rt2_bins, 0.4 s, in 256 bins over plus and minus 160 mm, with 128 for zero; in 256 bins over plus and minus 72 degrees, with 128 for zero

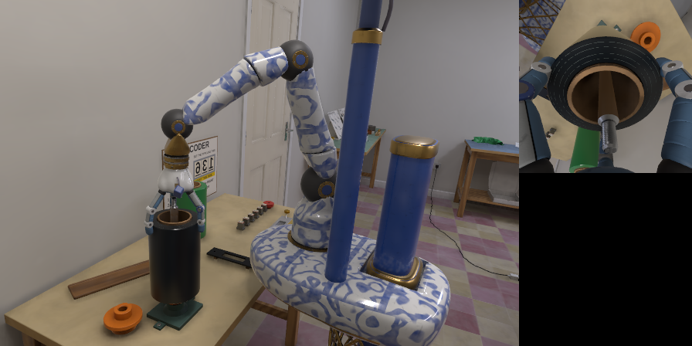R 331 292 274, 3 2 -100, 94 34 4, 124, tips 0 -71 147, 60 35 147, -59 35 147. Base. Camera -273 869 651, 50 -82 -28, -84 -54 6

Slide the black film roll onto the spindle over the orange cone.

0 128 128 123 128 128 128 45 128 97 128 167 151 134 90 150 134 128 128 128
